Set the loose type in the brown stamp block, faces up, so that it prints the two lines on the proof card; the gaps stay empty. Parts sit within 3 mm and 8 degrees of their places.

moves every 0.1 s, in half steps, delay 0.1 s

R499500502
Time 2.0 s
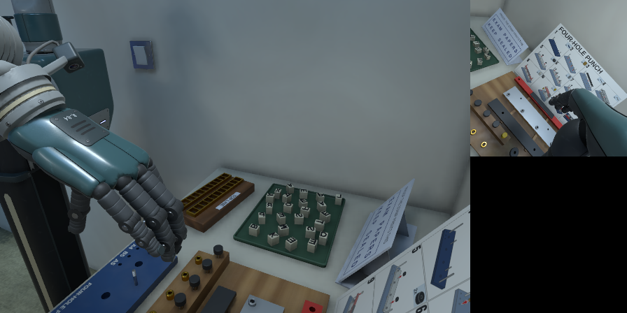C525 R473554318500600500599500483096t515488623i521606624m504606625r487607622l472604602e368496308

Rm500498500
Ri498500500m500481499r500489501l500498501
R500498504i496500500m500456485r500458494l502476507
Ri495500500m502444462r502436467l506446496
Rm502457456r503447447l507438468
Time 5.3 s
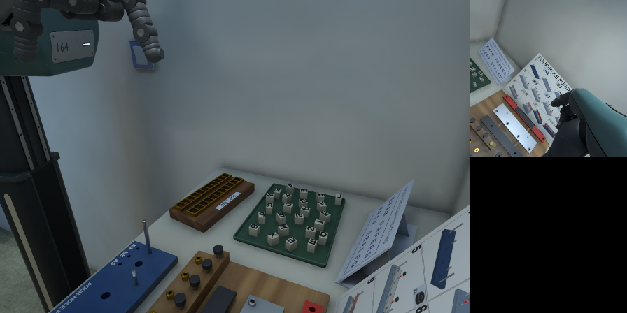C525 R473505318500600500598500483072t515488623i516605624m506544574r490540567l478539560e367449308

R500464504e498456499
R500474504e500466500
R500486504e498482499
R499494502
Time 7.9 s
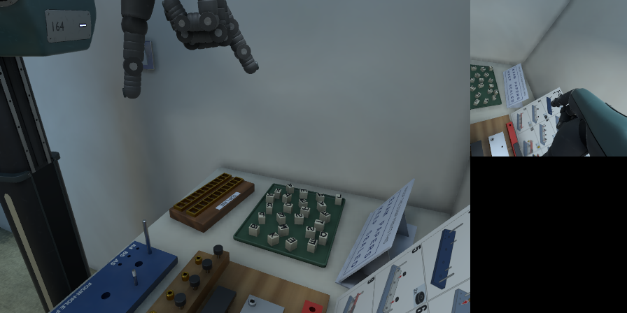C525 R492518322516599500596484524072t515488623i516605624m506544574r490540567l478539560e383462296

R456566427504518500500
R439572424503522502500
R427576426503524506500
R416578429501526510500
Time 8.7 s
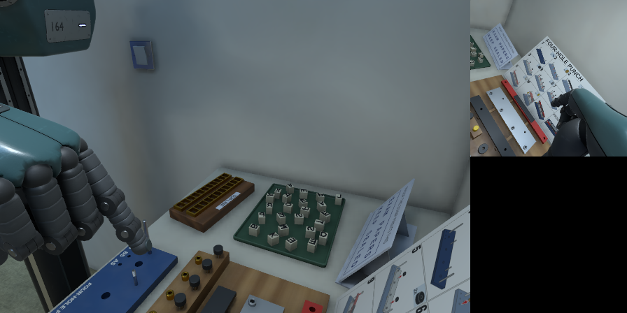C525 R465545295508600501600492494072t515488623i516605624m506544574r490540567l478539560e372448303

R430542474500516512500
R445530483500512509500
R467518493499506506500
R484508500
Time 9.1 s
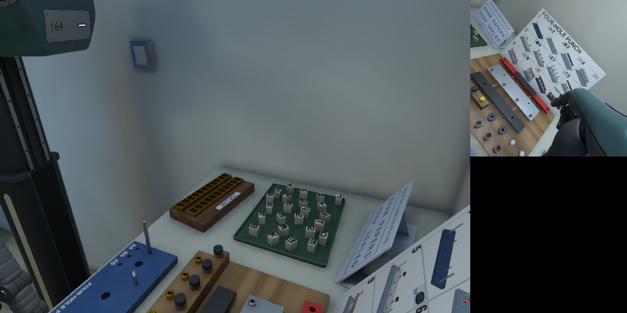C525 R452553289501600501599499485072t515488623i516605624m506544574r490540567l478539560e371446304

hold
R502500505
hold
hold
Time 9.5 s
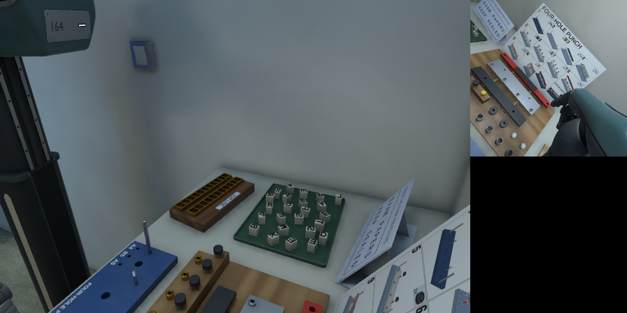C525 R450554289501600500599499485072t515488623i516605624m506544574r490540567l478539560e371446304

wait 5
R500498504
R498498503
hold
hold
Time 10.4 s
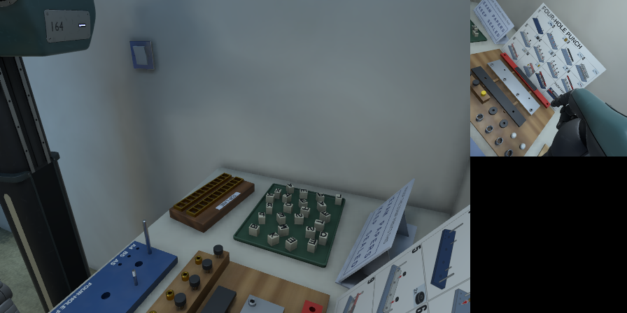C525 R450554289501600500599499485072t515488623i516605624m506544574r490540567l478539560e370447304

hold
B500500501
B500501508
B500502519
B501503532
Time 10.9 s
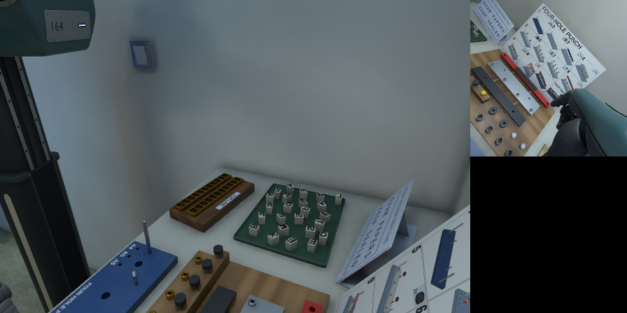C525 R453554290501600501599499487072t515488623i516605624m506544574r490540567l478539560e372447304

B501505544
B501506554
B500507563
B501508571
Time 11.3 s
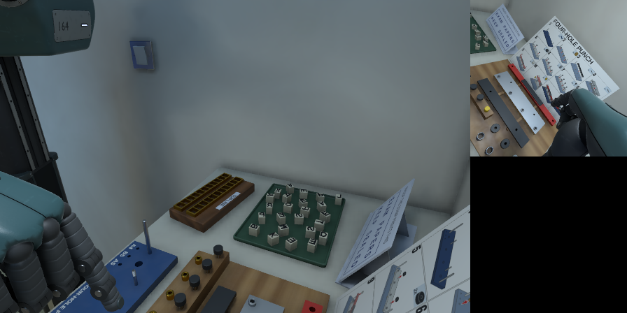C525 R471553302501600501600499501072t515488623i516605624m506544574r490540567l478539560e390447305

B501509577
B501509582
B500509584
R500500504 B501509584
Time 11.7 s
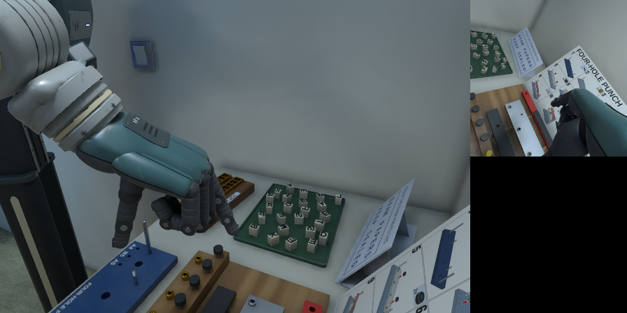C525 R497554326500600501597500523072t515488623i516605624m506544574r490540567l478539560e416447311

B501509582
B501508579
B500508574
B501507567
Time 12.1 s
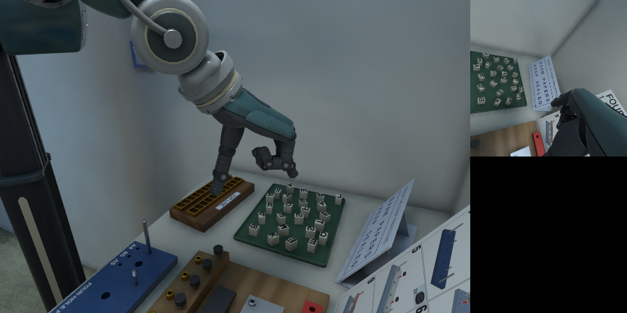C525 R514554352500600501591500542072t515488623i516605624m506544574r490540567l478539560e441447322

B501507558
B501505548
B500504537
B500502525
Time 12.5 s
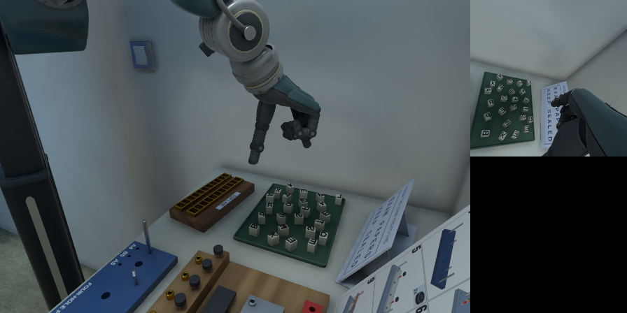C525 R524554375500600501583500556072t515488623i516605624m506544574r490540567l478539560e455447332

B500501513
hold
hold
hold
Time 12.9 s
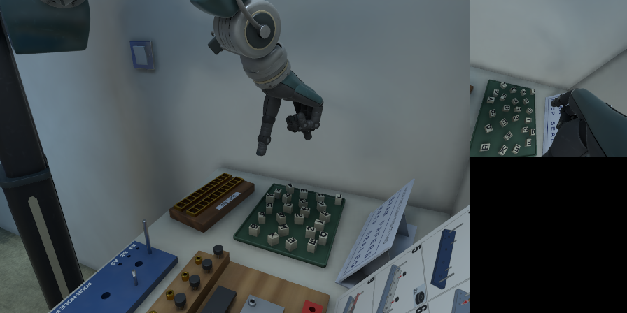C525 R526554379500600501581500559072t515488623i516605624m506544574r490540567l478539560e458447334

hold
R502496501498508499500t500501500i500499500
R505496503498514499500t500506502i499494502
R506498513500514500500t500511501i499489501
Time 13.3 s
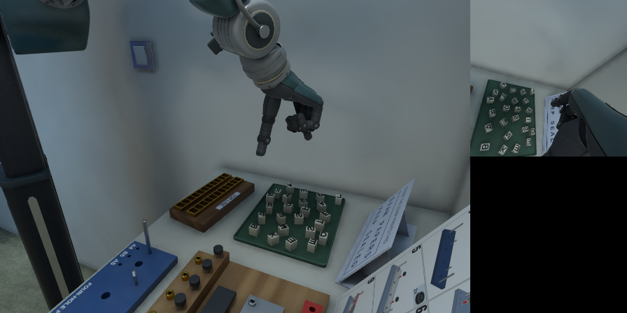C525 R526553378500600500584500555069t515489623i515604624m506544574r490540567l478539560e463440340

R507500520502512501500t500515501i500485501
R506500517502514501500t500512500i500488500
R511500518502526501500t500510500i500490500e552476562
R521502524504542500500t500511500i500488500e570474588
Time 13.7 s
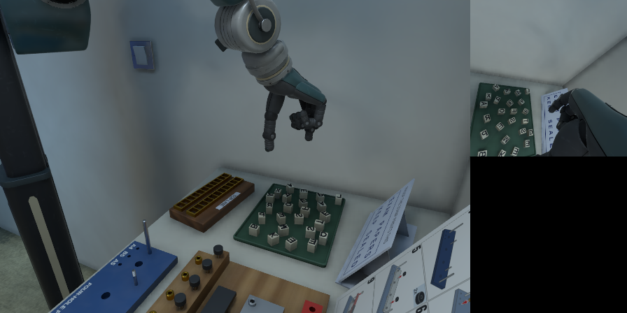C525 R529553382499600502589500545046t515505625i515588625m506544574r490540567l478539560e474432354

R529506530506552501500t500513500i500488500
R532510532506556501500t500511500i500489500
R534516533506558501500t500509500i500488500
R533520530507560499500t500509500i500495500e568512624
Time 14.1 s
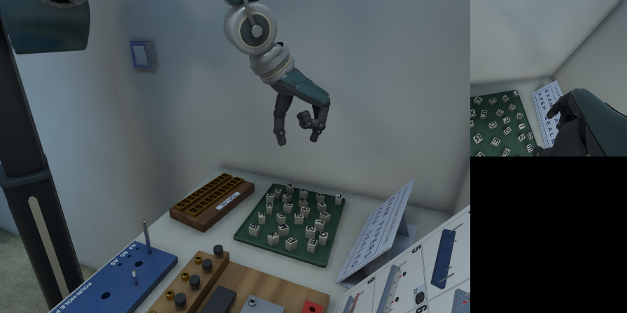C525 R534555387499600505599500514027t515517625i515575626m506544574r490540567l478539560e489429376

R531520527507552499500t500508500i500494500e563520639
R517514519505532498500t500504499i500493499r500500499l501500499e540518599
Rt500500499i500499500
Rt500501500i499500500
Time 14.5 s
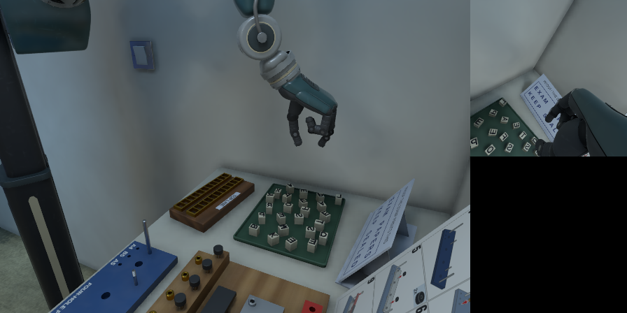C525 R540559393501600509599500484015t515525624i515567625m506544574r490540566l479539560e497431395

Ri500501500
hold
hold
hold
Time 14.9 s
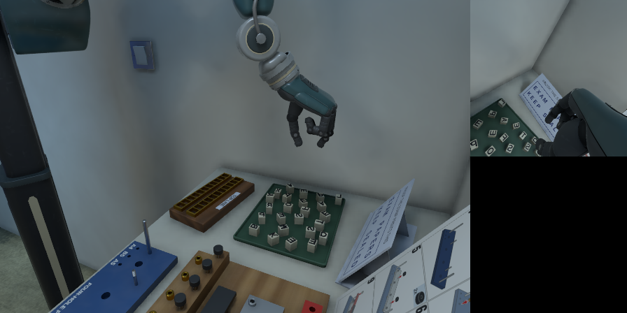C525 R540559392502600510599500484015t515526625i515567625m506544574r490540566l479539559e497431395

R498498503
R495498504
hold
hold
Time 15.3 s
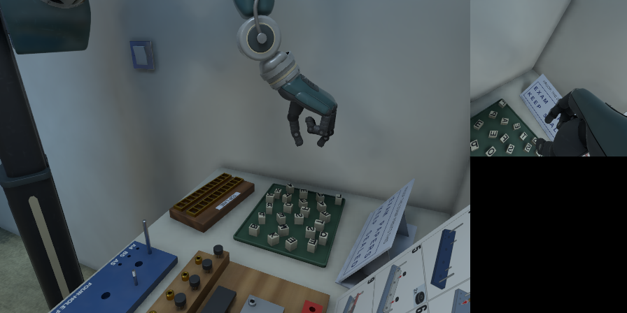C525 R540559393502600510599500484015t515526625i515567625m506544574r490540566l479539559e497431396

hold
hold
R496500502501498503500
R494504506502494504500
R493508512503490506500e499508469
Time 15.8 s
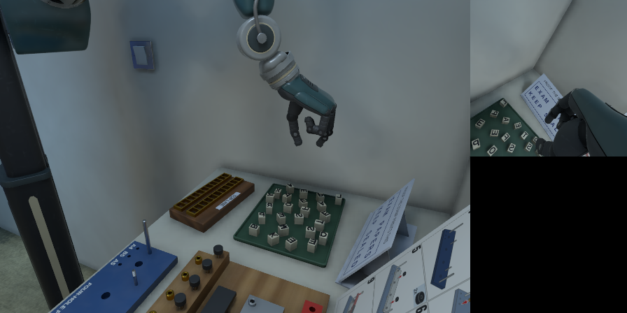C525 R539559393500599511599502487015t515526625i515567625m506544574r490540566l479539559e497431395

R488512516503486511500e497510457
R487514523504482514500e496512447
R484516528506476515500e493518436
R484516532507470516500e491524426
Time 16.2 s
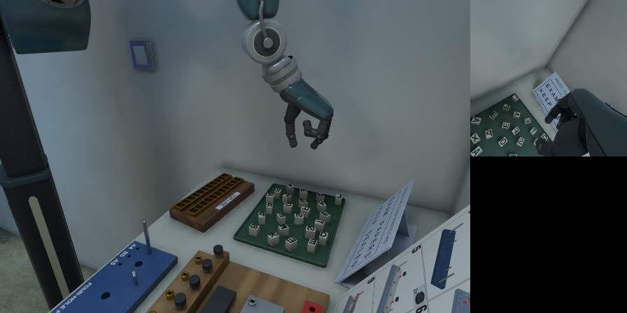C525 R536563398488599512599512501015t515526625i515567625m506544574r490540566l479539559e496433386

R483514534509464517500e486530416
R484510537510458515500e482538410
R482506536509452512500
R486502533508448509500
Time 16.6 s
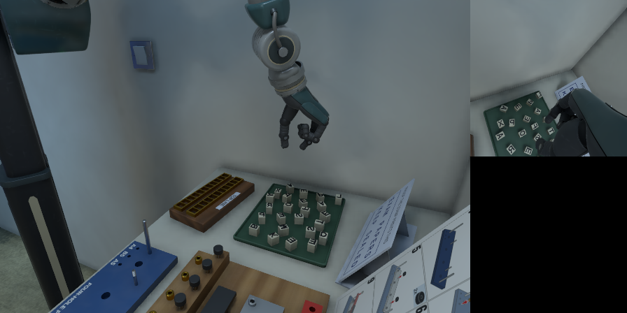C525 R533565405475596512593520531015t515526625i515567625m506544574r490540566l479539559e493439370

R488498530510444506500
R491496525511442501500e469582404
R493494517508440498500e469590416
R497494510507440495500e467598424
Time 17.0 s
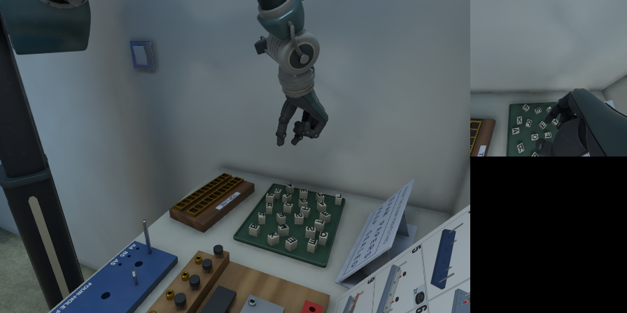C525 R532564409470595507576519562015t515526625i515567625m506544574r490540566l479539559e487453352

R500496500507442492500e464612429
R500500491506444490500e467616445
R501504487504444489500e467618456
R500508484504446489500e472622473
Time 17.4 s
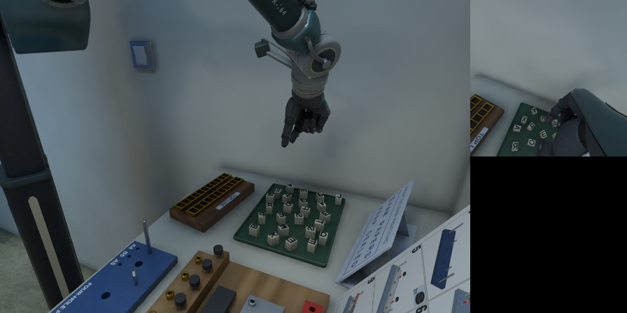C525 R533565407475597500546513588015t515526625i515567625m506544574r490540566l479539559e481475340

R501512482503450490500e470620483
R497516480503454490500e474620497
R495520481504458493500e477614508
R490522481505460496500e479604516
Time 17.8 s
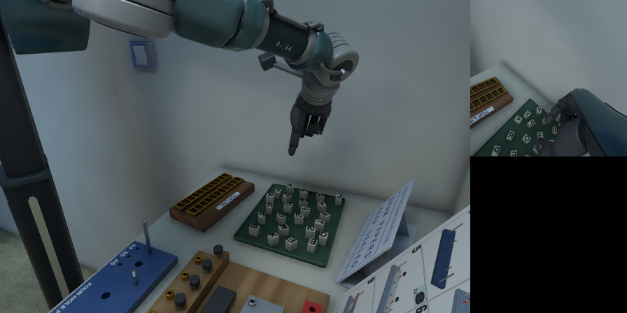C525 R534568403482598495516508598015t515526625i515567625m506544574r490540566l479539559e476498339

R487524486505464496500e484596523
R485524489504466498500e488588530
R485524494504470500500e490578534
R485522498506474501500e495564534
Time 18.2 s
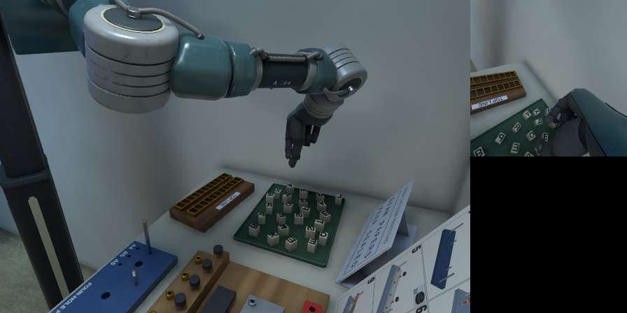C525 R532574400485599495491504600015t515526625i515567625m506544574r490540566l479539559e473515344

R484520500506478501500e494554531
R484516500503482502500e496544528
R486512501503486502500e498534524
R490508501502490501500e499522518
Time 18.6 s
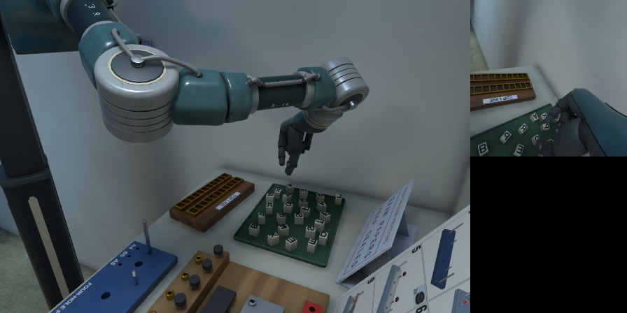C525 R530577400484599496480501598015t515526625i515567625m506544574r490540566l479539559e471525350

R493504501502494501500
hold
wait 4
R496498500
hold
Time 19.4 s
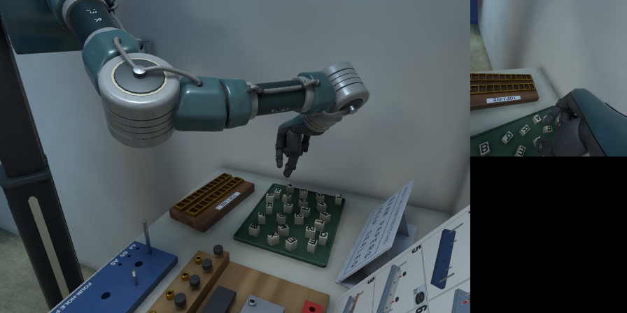C525 R529578400483599496477500597015t515526625i515567625m506544574r490540566l479539559e471526351

hold
hold
R498508487
R498524478500498500500
R500558475
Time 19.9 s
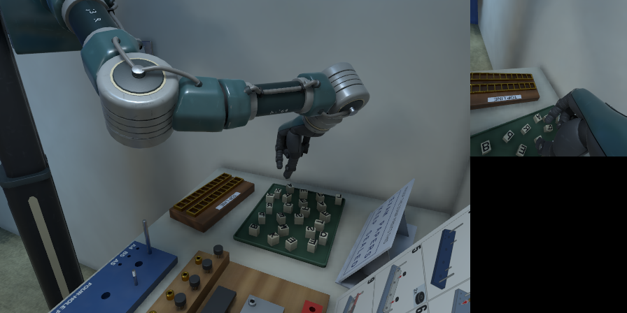C525 R529580398483599496477500597015t515526625i515567625m506544574r490540566l479539559e471526350

R499586481500496500500
R497594489
R498578495
R498554499
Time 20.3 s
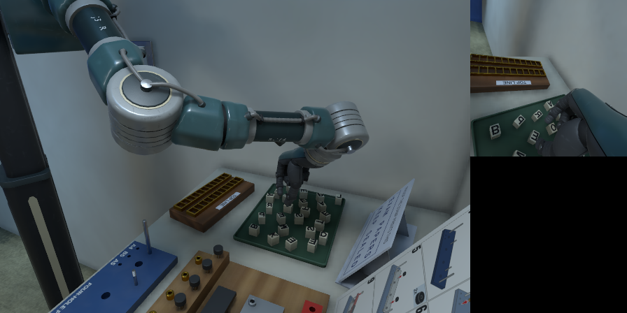C525 R529597395483598496475500597015t515526625i515567625m506544574r490540566l479539559e471532356

R497534501
R497516501
hold
hold
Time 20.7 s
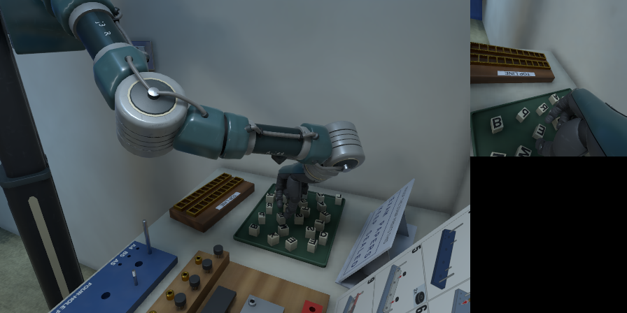C525 R529602394483598496475500597015t515526625i515567625m506544574r490540566l479539559e471533358

hold
R495506504
R493514508
R493520508
R496520502
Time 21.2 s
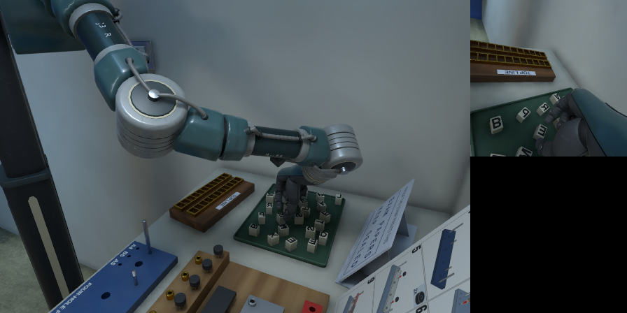C525 R529604395483598496475500597015t515526625i515567625m506544574r490540566l479539559e471534359

R496518500
R497512501t500503500i500498500
Rt500505500i500496500
Rt500505500i500496500
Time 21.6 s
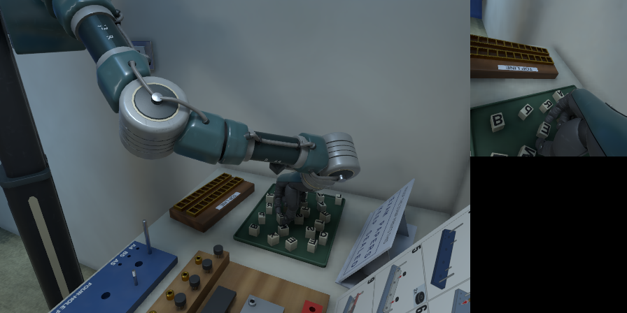C525 R529607395483598496475500597012t516528625i516566625m506544574r490540566l479539559e472535360

Rt500505500i500496500
Rt500505500i500496500
Rt500501500i500499500
Rt500505498i500495498
Rt500510497i501490497m500500497r500500497l500500498
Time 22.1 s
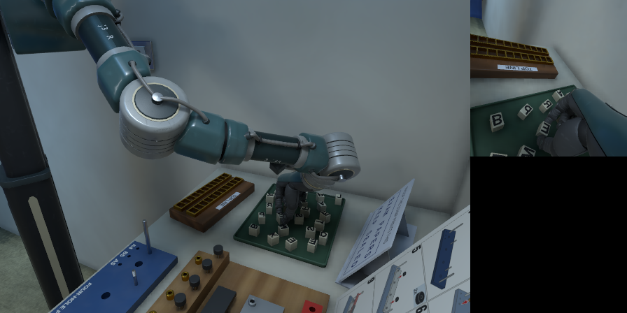C525 R529607395483598496475500597007t515531624i515563625m506544574r490540566l479539559e472535360

R497496501t501513496i502487496
R496478500m500500497r500500497l501500497
R493454501500504500500t501513496m500500497r500500497l501501497
R479434500500524500500m500500497
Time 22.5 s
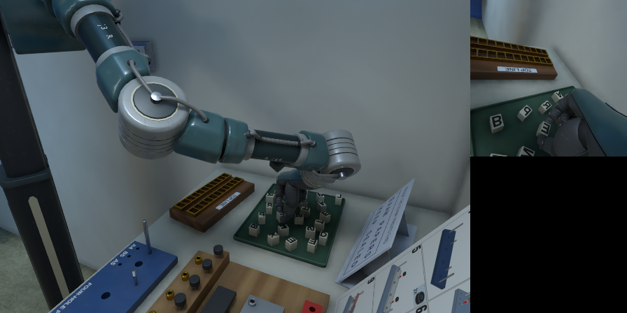C525 R529603395483598496476500597006t515532624i516562625m506544571r490540562l479539556e471534358

R462426499500548500500m500500497r500500497l500500498
R444438498499570502500m500500497r500501497l500500498
R436458500499584502500
R429476503499594502500m500500497r500501498l500501498e351512459
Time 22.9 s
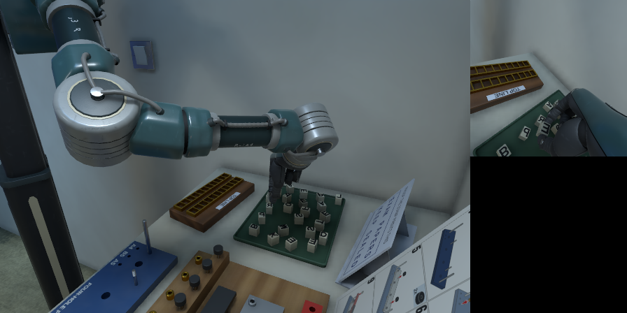C525 R520591395483599503519501598006t515532624i516562625m506544567r490540559l479540554e451531343

R425482503499600502500e333520481
R420486503499604502500m500500497r500501498l500501498e323524508
R418490502500604500500e322530539
R419496505502604501500e322544583
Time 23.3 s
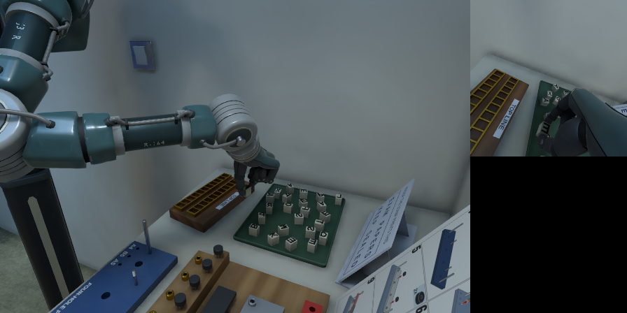C525 R502587396491599514583500555006t515532624i516562625m506544564r490541557l478541551e417535344

R419500505501604503500m500501499r499501499l500501499e332542609
R421504506499606502500e352522611
R423508507499606502500e373504610
R429514508499602502500e396500614
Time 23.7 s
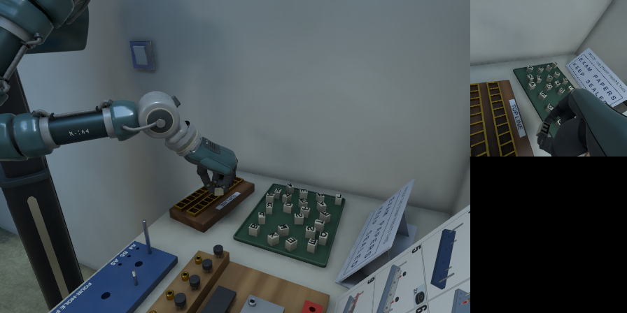C525 R489587396502598517600499495006t515532624i516562625m506545563r490542556l478542551e385540366

R435520509499596502500e420502620
R451528509499574502500e449502593
R468536507499548502500e475500552
R485536506499522502500e495500513
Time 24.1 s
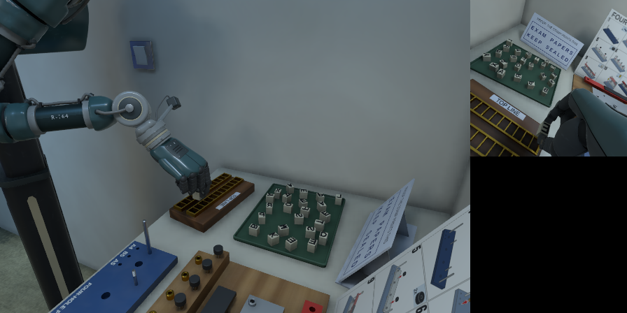C525 R479591396511598514584499445006t515532624i516562625m506545563r490542556l478542551e372540384

R494528503499508502500e504500493
R498516503e505500487
hold
hold
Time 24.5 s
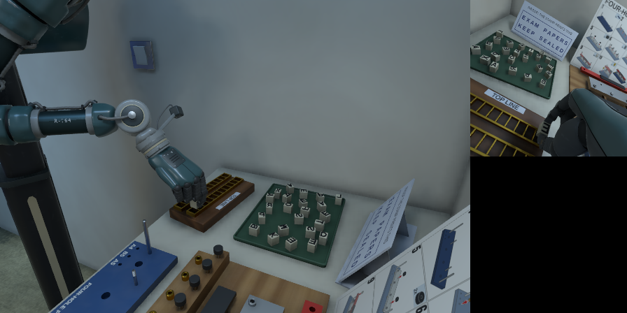C525 R478595396511598514582499442006t515532624i516562625m506545563r490542556l478542551e373540383

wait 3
Rt502512496r500501500
R502502504
hold
hold
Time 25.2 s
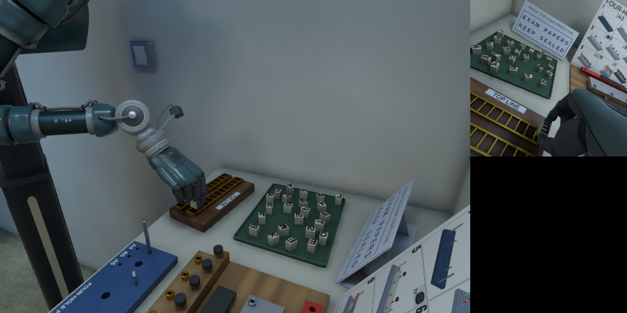C525 R478596397510598514582499442006t516532624i516562625m506545563r490543556l478542551e373540383

hold
R492498502e496494491
R487496502e493488484
R489502503e496488479
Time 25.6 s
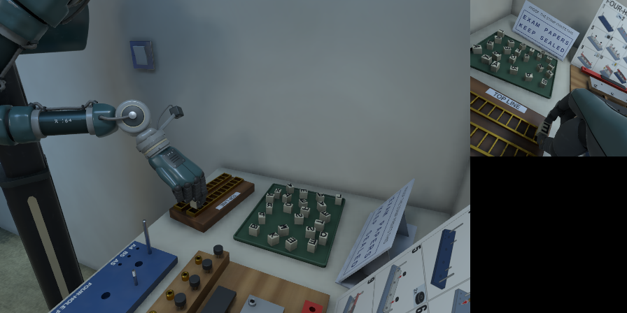C525 R477595397510599514582500442006t516532624i516562625m506545563r490543556l478542551e372539382

R496510502e505494480
R499516502e507498479
R500514500e510498478
R502512501e511498476
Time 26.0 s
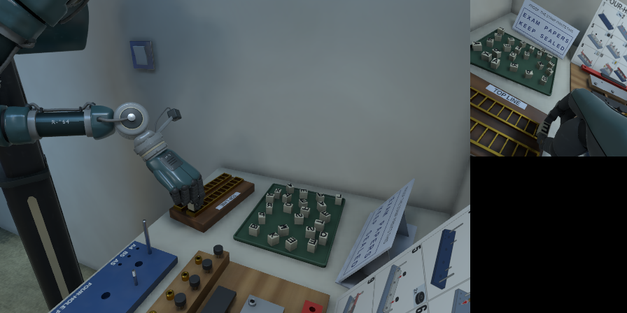C525 R476598397510598514582500442006t516532624i516562625m506545563r490543556l478542551e373538378

R502510501e511498476
R502508501498500499500e511498476
R499506502e509498480
R499504502
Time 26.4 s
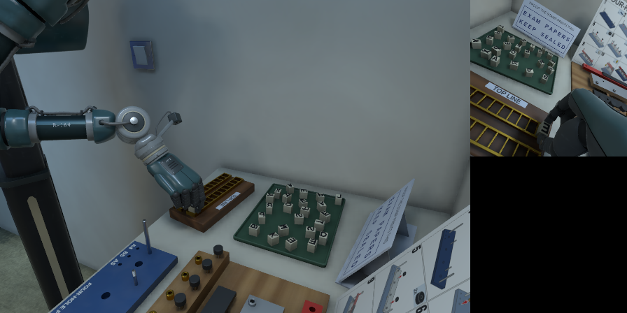C525 R477599397511598514582499442006t516532624i516562625m506545563r490543556l478542551e375538373

hold
hold
hold
Re506498490
Rt501509497i501491497e510498483
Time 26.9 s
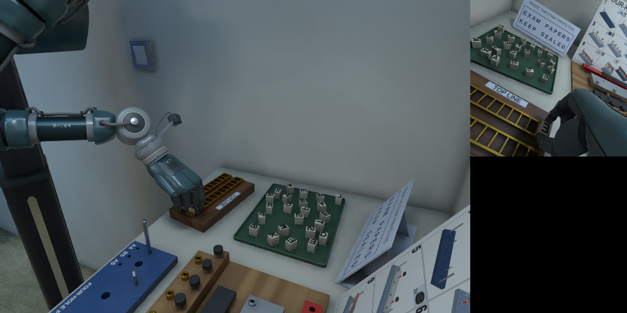C525 R477600397511598514582499442006t516532624i516562625m506545563r490543556l478542551e376538373

R500502500t500503499i500497499
Rt500499500i500501500
Rt500499500i500502500
Rt500499500i500502500
